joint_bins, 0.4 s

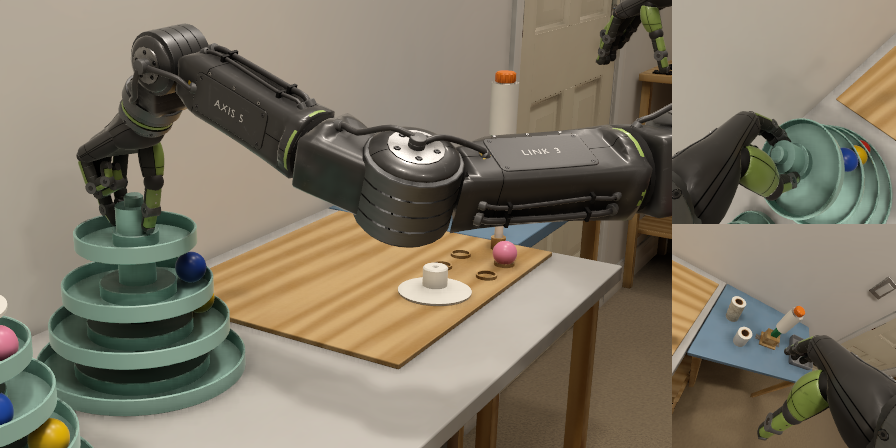R joints 95 63 -58 106 -102 97 -142, 477 -316 294, 0 0 -100, 100 0 0, 96, tips 15 -12 123, 21 106 124, 4 106 125, -13 107 122, -28 104 102. L joints 87 73 -64 62 82 -73 -5, 523 597 193, 0 -1 -100, -99 -13 0, 36, tips 15 -21 124, 23 -72 125, 6 -71 125, -10 -43 56, -22 -42 51. Torso joints 317. Base. Camera -483 1141 543, 73 -62 -30, -65 -76 1

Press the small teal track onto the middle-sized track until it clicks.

128 128 128 128 128 128 128 255 128 128 128 128 128 128 128 128 128 128 128 128 128 128 128 116 132 127 133 132 140 129 56 128 128 128 128 128 128 128 128 128 128 128 128 128 128 128 128 128 128 128
